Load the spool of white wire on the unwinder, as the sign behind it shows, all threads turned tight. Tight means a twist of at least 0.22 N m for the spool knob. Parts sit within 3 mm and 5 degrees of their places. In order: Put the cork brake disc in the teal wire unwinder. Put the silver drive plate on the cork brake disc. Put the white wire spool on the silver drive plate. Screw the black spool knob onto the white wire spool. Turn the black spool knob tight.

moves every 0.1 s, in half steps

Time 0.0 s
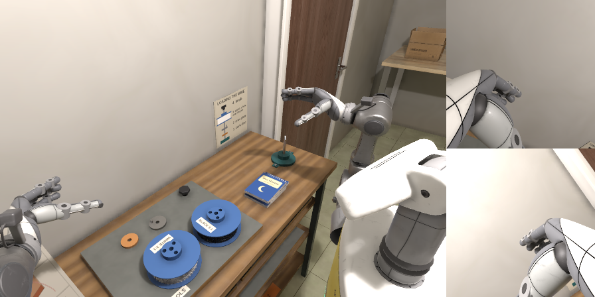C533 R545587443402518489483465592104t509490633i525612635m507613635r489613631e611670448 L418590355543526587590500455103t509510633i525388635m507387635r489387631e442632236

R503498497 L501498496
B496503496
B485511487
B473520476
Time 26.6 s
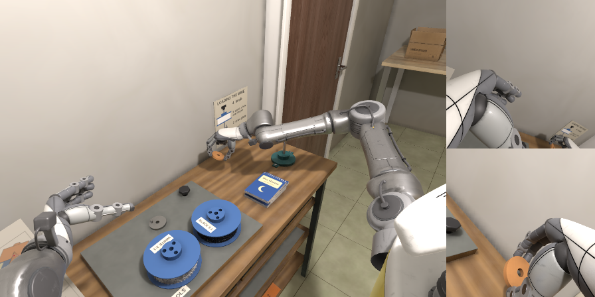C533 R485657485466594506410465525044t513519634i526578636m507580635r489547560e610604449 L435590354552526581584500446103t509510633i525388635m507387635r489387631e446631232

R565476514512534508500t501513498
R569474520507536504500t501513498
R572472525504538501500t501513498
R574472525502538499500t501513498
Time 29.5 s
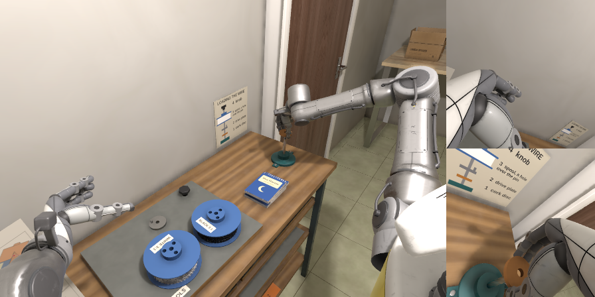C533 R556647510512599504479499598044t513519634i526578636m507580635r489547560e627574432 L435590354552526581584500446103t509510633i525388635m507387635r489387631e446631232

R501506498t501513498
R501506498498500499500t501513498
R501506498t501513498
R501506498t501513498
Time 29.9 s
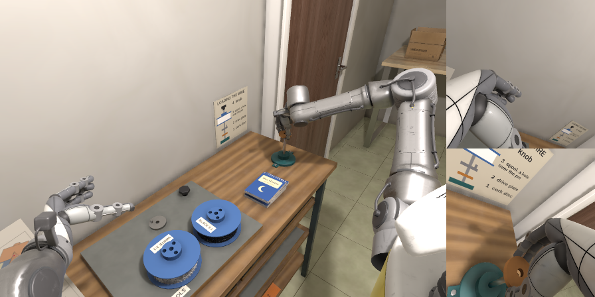C533 R556649511512599503479500598044t513519634i526578636m507580635r489547560e627576433 L435590354552526581584500446103t509510633i525388635m507387635r489387631e446631232

R503508497t501513498
R503508497t501513498
R501508496t501513498
R501508496t501513498
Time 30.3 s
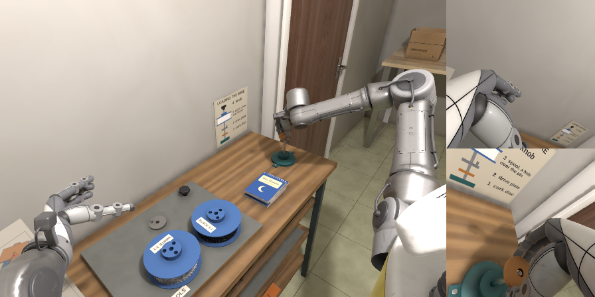C533 R556651510513599503479500598044t513519634i526578636m507580635r489547560e627576434 L435590354552526581584500446103t509510633i525388635m507387635r489387631e446631232

R501506496t501513498
R503506497t501513498
R502506499t501513498
R501508498t501513498
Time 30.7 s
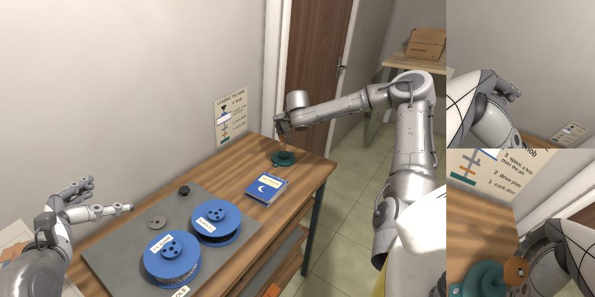C533 R556653511512599503478500598044t513519634i526578636m507580635r489547560e627577434 L435590354552526581584500446103t509510633i525388635m507387635r489387631e446631232

R501508496t501513498
R501508496t501514498m500493498
R501510498t501514498
R502508499t501514498
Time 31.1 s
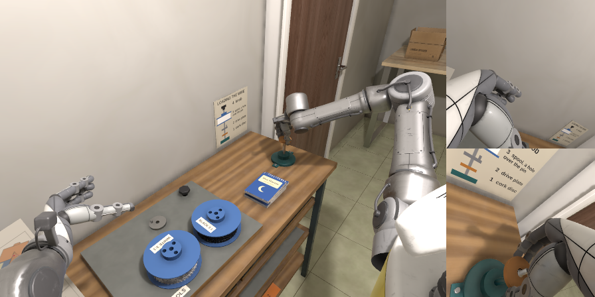C533 R556656511513599503479500598044t513519634i526578636m507580635r489547560e627578435 L435590354552526581584500446103t509510633i525388635m507387635r489387631e446631232

Rt501514498
R501498496t501514498
Rt501514498
Rt501514498
R501498496t501514498
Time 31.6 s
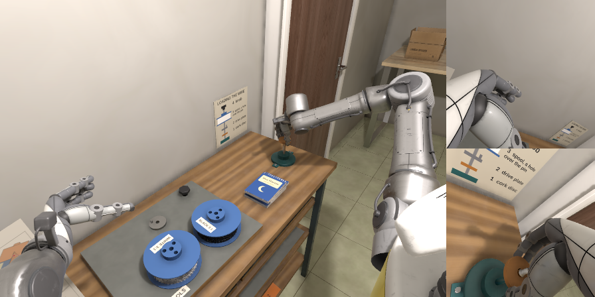C533 R556656511513599503479500598044t513519634i526578636m507580635r489547560e627579435 L435590354552526581584500446103t509510633i525388635m507387635r489387631e446631232

R501508496t501514498
R503522497501500502500t501514498
R502538499500500506500t501514498
R502544499498500508500t501514498
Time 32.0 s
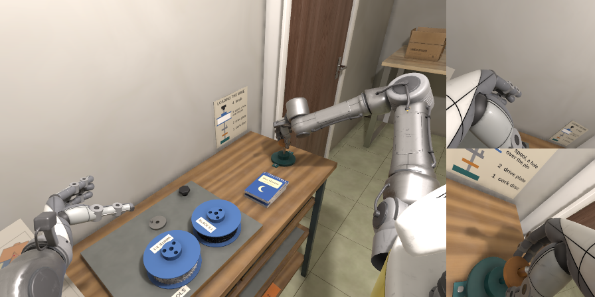C533 R556661511511599503479499598044t513519634i526578636m507580635r489547560e627580436 L435590354552526581584500446103t509510633i525388635m507387635r489387631e446631232

R503546497498500508500t501514498
R503542497498500508500t501514498
R503530497t501514498
R502516499t500510498i499496499m500495498
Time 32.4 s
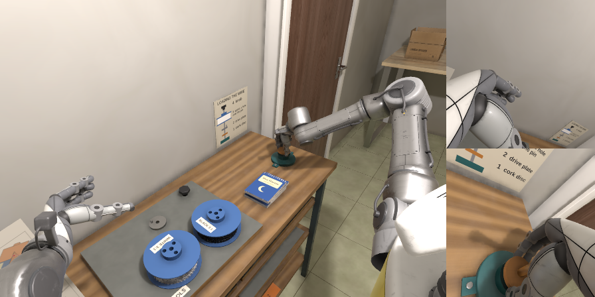C533 R556670510506600501479500598044t513519634i526578636m507580635r489547560e627583438 L435590354552526581584500446103t509510633i525388635m507387635r489387631e446631232

R501506498t500503500i500499500m500498500
Rt500499500i500501500m500501500
hold
Ri500501500m500501500
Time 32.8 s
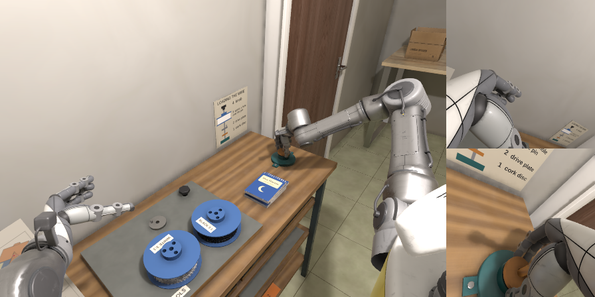C533 R556672511506600501479500598048t513517634i526579636m507581635r489547560e626584438 L435590354552526581584500446103t509510633i525388635m507387635r489387631e446631232

Rt500499500i500501500m500501500
Rt500497500i500503500m500503500
Rt499494500i500508500m500506500r500498503
Ri500509500m500507500r500497507
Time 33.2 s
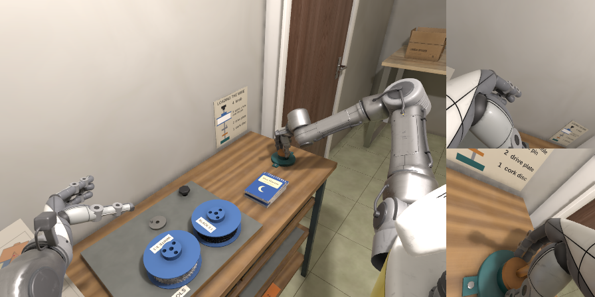C533 R556672511506600501479500598054t513514634i526583636m507585635r489547561e626584438 L435590354552526581584500446103t509510633i525388635m507387635r489387631e446631232

Rt500498500r500497507
Rr500499506
Rr500500505
R503496497t500499500i500502500m500502500r500500503
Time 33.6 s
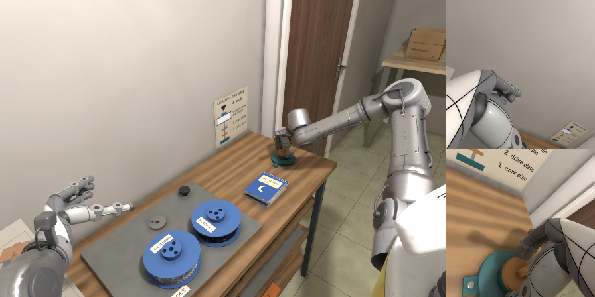C533 R556672511506600501479500598062t512512634i526589636m507589635r489544569e626584438 L435590354552526581584500446103t509510633i525388635m507387635r489387631e446631232

R503488497r500500502
R501478496501500502500
R501464496501500504500t499496500i500504500m500504500
R503454497498500506500t500498500i500502500m500502500
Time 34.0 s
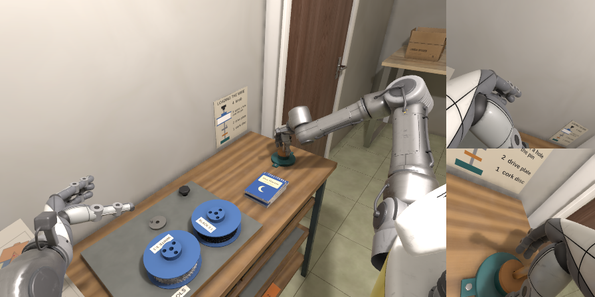C533 R556668511504600502479499598066t512510634i526592636m507592635r489544571e627581436 L435590354552526581584500446103t509510633i525388635m507387635r489387631e446631232

R503450497498500506500t499495500i500505500m500505501
R502454499499500504500t500498500i499502500m500502501
R502464499499500504500t499495500i499505500m500505500
R502476499
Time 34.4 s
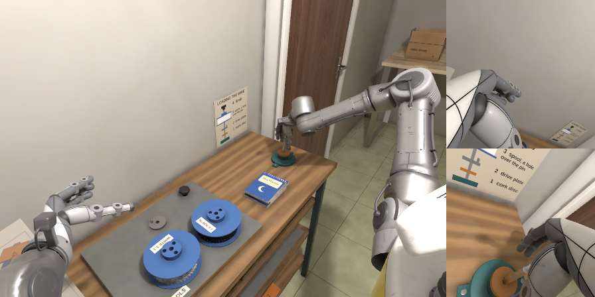C533 R556659511501600500479500598074t511506634i525596636m507596636r489544571e627575433 L435590354552526581584500446103t509510633i525388635m507387635r489387631e446631232

R503486497
hold
hold
hold
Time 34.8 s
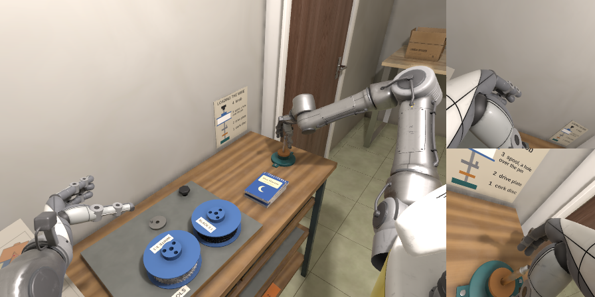C533 R556657510501600500479500598080t511503634i525599636m507599635r489544571e627574432 L435590354552526581584500446103t509510633i525388635m507387635r489387631e446631232

R501482498
R497468495502500501500
R486454484508500502500
R469448470513498504500
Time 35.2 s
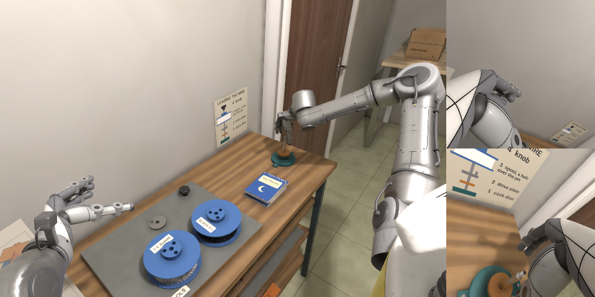C533 R555652510500600503479497598080t511503634i525599636m507599635r489544571e627571430 L435590354552526581584500446103t509510633i525388635m507387635r489387631e446631232

R453454453521498506500
R440466441530498511500
R431478435534496514500
R428484433533496516500
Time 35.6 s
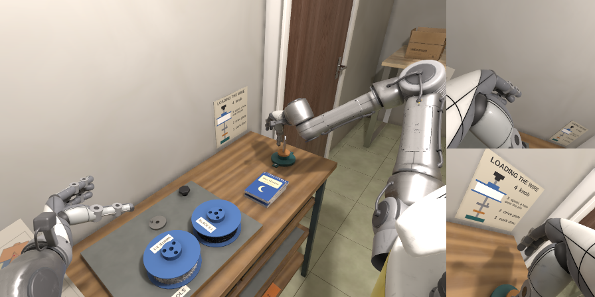C533 R540644498492596526478473594080t511503634i525599636m507599635r489544571e628569428 L435590354552526581584500446103t509510633i525388635m507387635r489387631e446631232

R422488432530494519500
R418490429524494519500m500499500
R418494429513494514500t500504500i500498500m500497500r500500499
R418496431502494509500t500499500i500501500m499500500r500499500
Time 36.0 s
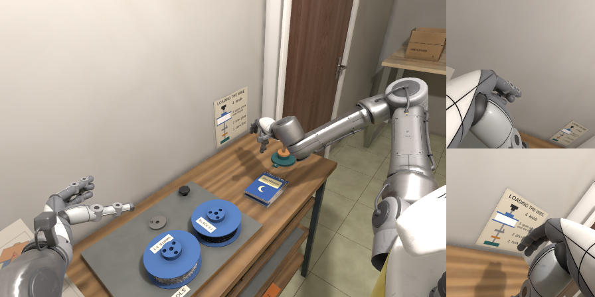C533 R522642484480590539478457588077t511505634i525598636m507597635r489544571e626584438 L435590354552526581584500446103t509510633i525388635m507387635r489387631e446631232

R417498433496492507500t500504500i500498500m500498500r500500499
R416498430496492507500t500498500i500501500m500502500r500500501
R414500430496494507500e404626543
R415500428495494505500e391602531
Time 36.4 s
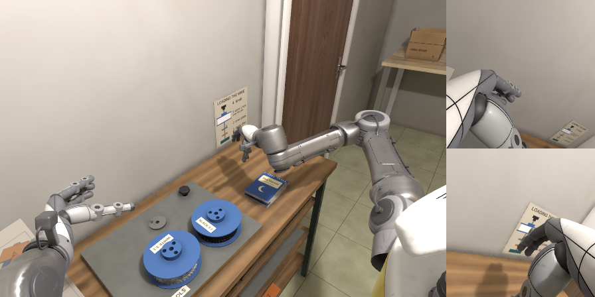C533 R506642471474590535477459588079t511504634i525598636m507598635r489544571e612613450 L435590354552526581584500446103t509510633i525388635m507387635r489387631e446631232

R415500428495492505500e393584519
R416504430496492507500m500499500e391570508
R418506431496494507500t500504500i500498500m500497500r500500499e392564500
R418504431496494507500t500498500i500501500m499500500r500499500e391548494
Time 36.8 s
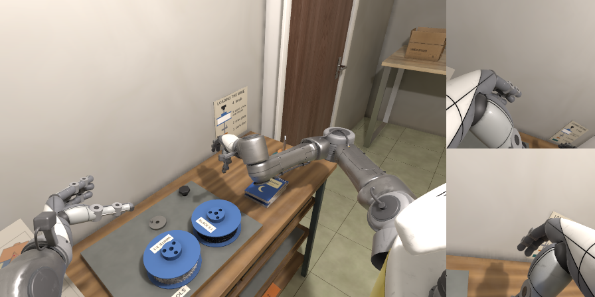C533 R485643455468590530474461588077t511505634i525598636m507597635r489544571e589628452 L435590354552526581584500446103t509510633i525388635m507387635r489387631e446631232

R416508430496492507500t500503500i500498500m500498500r500500499
R417510433496492507500t500498500i500501500m500502500r500500501
R419510433495494505500
R419512433491494502500e401524469
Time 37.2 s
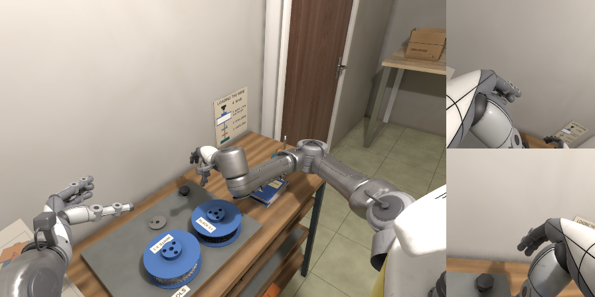C533 R466645440464590525471464588079t511503634i525599636m507599635r489543572e568637448 L435590354552526581584500446103t509510633i525388635m507387635r489387631e446631232

R417512433486494490500e396510464
R418512437483494480500e393498459
R421516440481494474500e395490453
R425518443480496469500r500500499e402482451
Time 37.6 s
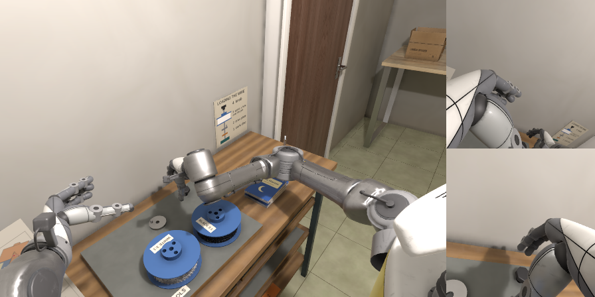C533 R449650426479597511463481591080t511503634i525599636m507599635r489543572e545637440 L434590354552526581584500446103t509510633i525388635m507387635r489387631e446631232

R428520446482496468500e409454453
R433526450485496471500e418442454
R444530457490498478500e435458457
R456534466493500488500
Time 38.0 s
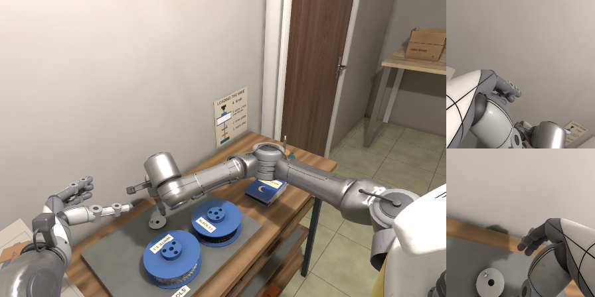C533 R437655416497600502459497591080t511503634i525599636m507599635r489543571e527627430 L434590354552526581584500446103t509510633i525388635m507387635r489387631e446631232

R473532480495500495500
R488526490
R501514498
R504504501
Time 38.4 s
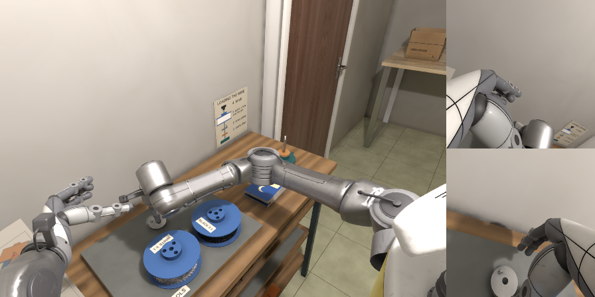C533 R433661413500600500459500591080t511503634i525599636m507599635r489543571e523629426 L435590354552526581584500446103t509510633i525388635m507387635r489387631e446631232

hold
hold
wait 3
R503498503
hold
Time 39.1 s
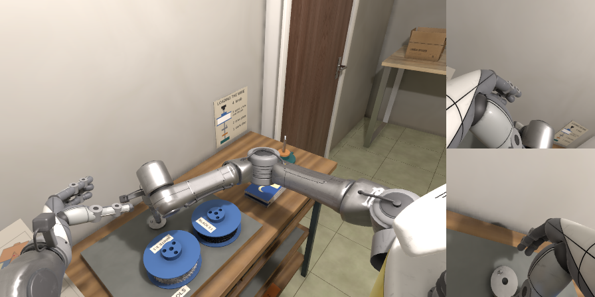C533 R433661414500600500459500591080t511503634i525599636m507599635r489543571e524629426 L434590354552526581584500446103t509510633i525388635m507387635r489387631e446631232

hold
hold
R502510499t500501500i500498500m500497500
R502524501t501504500i500495500m500493500
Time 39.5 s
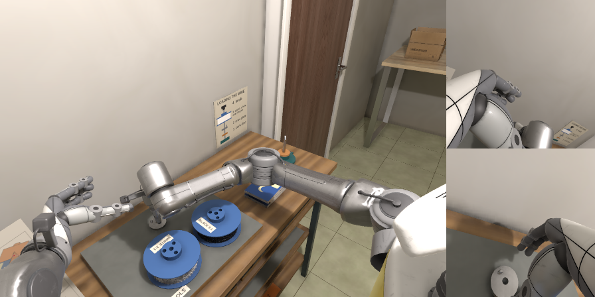C533 R433662414500600500459500591080t511503634i525599636m507599635r489543571e524630426 L435590354552526581584500446103t509510633i525388635m507387635r489387631e446631232

R502536501t501507500i500492500m500495500
R502544501t501509500i500497500m500495500
R502542501t500502500i500497500m500495500
R502534501t500502500i500497500m500496500
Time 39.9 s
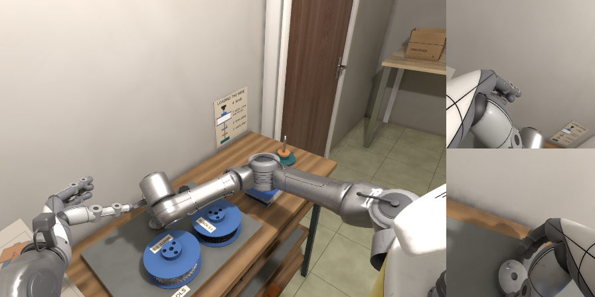C533 R433672414500600500459500591065t512510634i525592636m507590635r489543571e525635426 L434590354552526581584500446103t509510633i525388635m507387635r489387631e446631232

R504526501t500499500i501500500m500499500
R502518499t500505500i500499500m500498500r500500499
R502508499t500500499i500498500m500499500r500500501
Ri500500499
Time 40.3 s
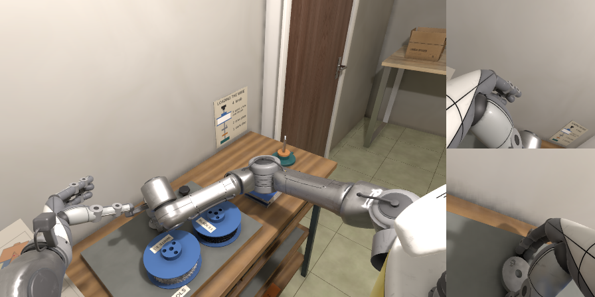C533 R433674414500600500459500591062t512512634i525590636m507590635r489543571e525637426 L435590354552526581584500446103t509510633i525388635m507387635r489387631e446631232

Rt500505500i500497500m500496500r500500499
Rt500511499i500494499m500494499r500500497
Rt501512499m500493499
R502498501500500500500t500510500i500496500m500496500r500500497
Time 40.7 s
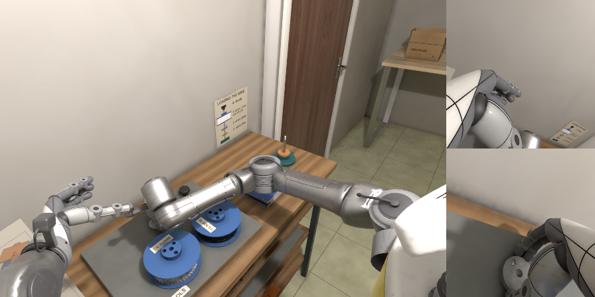C533 R433675414500600500459500591052t513517633i525585635m507584634r489543569e525637426 L435590353552526581584500446103t509510633i525388635m507387635r489387631e446631232

R502494501t500506500i500497500m500496500r500500497
R502492501t500512499i500494500m500491499r500500497
Rt501525494i499487498m500484496r500500497
Rt502533491i499484497m500482495r500501497
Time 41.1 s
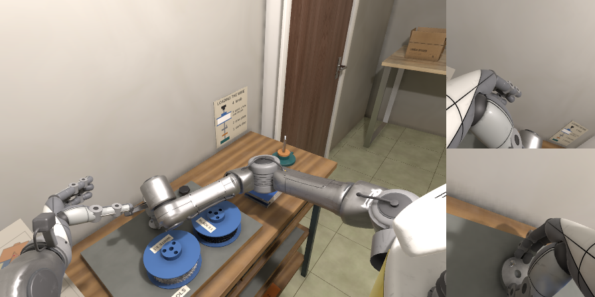C533 R433673414500600500459500591037t515525633i525577634m507580634r489544565e525637426 L435590354552526581584500446103t509510633i525388635m507387635r489387631e446631232

Rt501524494i499490499m500488497r500501497
Rt501523494i499493499
Rt501523493i499492498m499487496r500501498
Rt501525492
Rt501525492i499491498m499486496r500501499
Rt501525492r500501499
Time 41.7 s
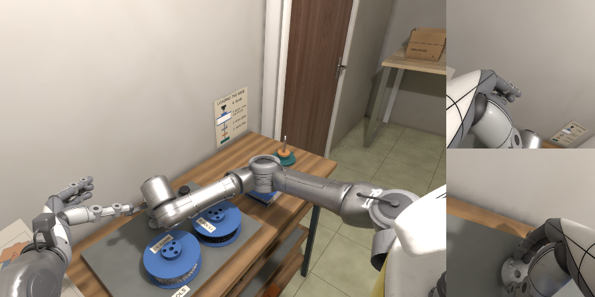C533 R433673414499600501459499591037t515526633i525577634m507580635r489546561e525637426 L435590354552526581584500446103t509510633i525388635m507387635r489387631e446631232

Rt501525492
Rt501525492
Rt501525492
Rt501525491
Rt501525491
R504502501t501525492
Rt501525492
Rt501525492
R502500501t501525492
Rt501525492
Rt501525492
R504498499t501525492
Rt501525492
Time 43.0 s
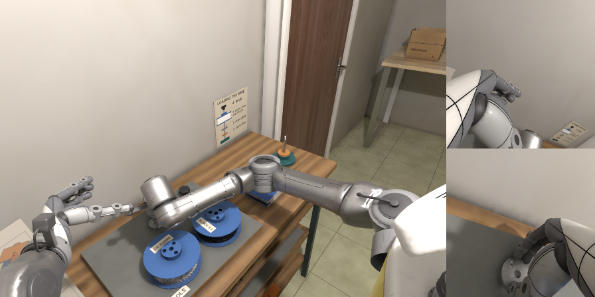C533 R433673414500600501459499591037t515526633i525577634m507580635r489546561e525637426 L434590354552526581584500446103t509510633i525388635m507387635r489387631e446631232

R502498501t501525492
R502496501t501525492m500486495
Rt501525492
Rt501525492
R502494499t501525492
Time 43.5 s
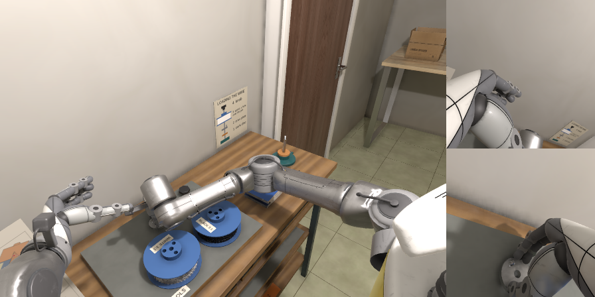C533 R433673414500600500459500591037t515526633i526577634m507580635r489546561e525636426 L434590354552526581584500446103t509510633i525388635m507387635r489387631e446631232

Rt501525492
Rt501525492
R502496501t501525492
Rt501525492
Rt501525492
Rt501525492
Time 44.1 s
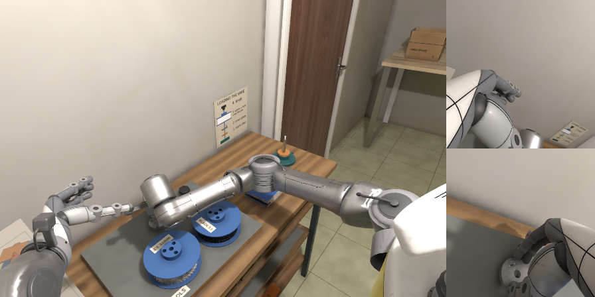C533 R433673414500600500459500591037t515526633i526577634m507580635r489546561e525636426 L434590354552526581584500446103t509510633i525388635m507387635r489387631e446631232

R502492499t501525492e496490499
R502480499t501525492
R508466502501500502500t501525492
R514456508501500504500t501525492
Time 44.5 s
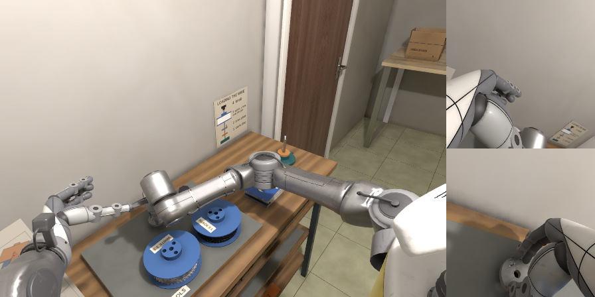C533 R433668414499600501459499591037t515526633i526577634m507580635r489546561e525634427 L434590354552526581584500446103t509510633i525388635m507387635r489387631e446631232

R528450518505500512500t501525492
R546448530509502521500t501525492
R561452540511502526500t501525492
R570458547515504529500t501525492e582500555
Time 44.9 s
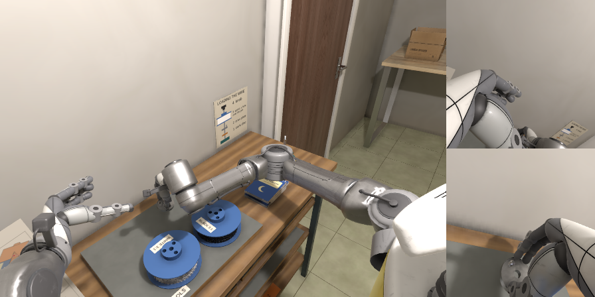C533 R443658422483598508461486591037t515526633i526577634m507580635r489546561e536632435 L435590354552526581584500446103t509510633i525388635m507387635r489387631e446631232

R574464548518504532500t501525492e589500553
R577466551520504531500t501525492
R578468554518506524500t501525492
R579468558515506515500t501525492
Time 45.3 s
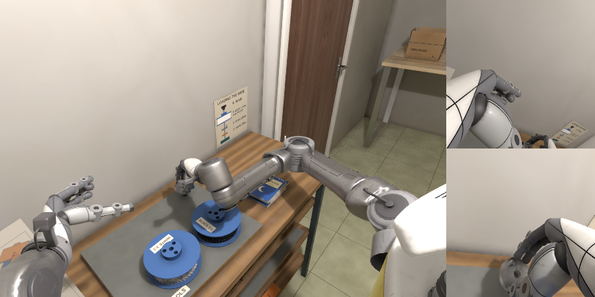C533 R458650434463590522469466589037t515526633i526577634m507580635r489546561e556632446 L435590354552526581584500446103t509510633i525388635m507387635r489387631e446631232

R582470561509506505500t501525492e591472532
R582470563507506498500t501525492
R582470561504506495500t501525492
R582472561504506495500t501525492
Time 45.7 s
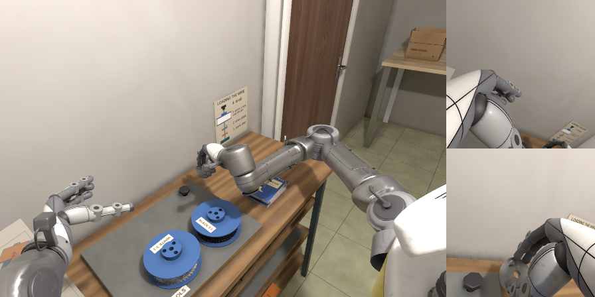C533 R473645446464589527472462588037t515526633i526577634m507580635r489546561e576625452 L435590354552526581584500446103t509510633i525388635m507387635r489387631e446631232

R582474563504506493500t501525492e588452511
R582474563504508493500t501525492e587444502
R584474562504508493500t501525492
R584478562504506493500t501525492
